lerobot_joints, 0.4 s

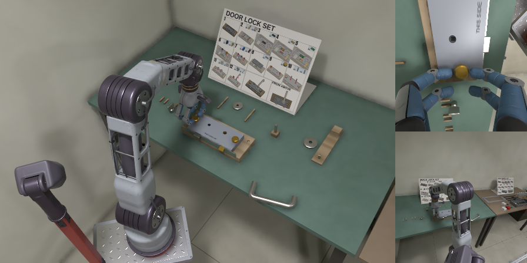R joints 34 9 114 2 63 -168, 672 -225 62, -6 8 -100, -68 73 10, 28, tips 19 -22 130, 18 22 131, -18 21 131, -18 -21 131. Torso joints 186. Base. Camera -295 -185 1143, 64 -3 -77, -17 -98 -10
{"j1.pos": 33.5, "j2.pos": 8.6, "j3.pos": 113.7, "j4.pos": 2.0, "j5.pos": 63.1, "j6.pos": -167.5, "grip.pos": 22, "thumb_x.pos": 18.9, "thumb_y.pos": -22.1, "thumb_z.pos": 130.4, "index_x.pos": 18.4, "index_y.pos": 21.7, "index_z.pos": 130.8, "middle_x.pos": -18.4, "middle_y.pos": 21.2, "middle_z.pos": 130.6, "ring_x.pos": -18.4, "ring_y.pos": -21.4, "ring_z.pos": 130.5, "t1.pos": 185.6, "forward.pos": 0.0, "left.pos": 0.0, "turn_left.pos": 0.0}

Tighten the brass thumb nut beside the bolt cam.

{"j1.pos": 33.5, "j2.pos": 8.8, "j3.pos": 113.4, "j4.pos": 1.8, "j5.pos": 63.4, "j6.pos": -165.7, "grip.pos": 16, "thumb_x.pos": 18.1, "thumb_y.pos": -18.2, "thumb_z.pos": 130.4, "index_x.pos": 18.4, "index_y.pos": 19.3, "index_z.pos": 130.9, "middle_x.pos": -18.4, "middle_y.pos": 13.6, "middle_z.pos": 130.6, "ring_x.pos": -18.4, "ring_y.pos": -13.8, "ring_z.pos": 130.5, "t1.pos": 185.6, "forward.pos": 0.0, "left.pos": 0.0, "turn_left.pos": 0.0}
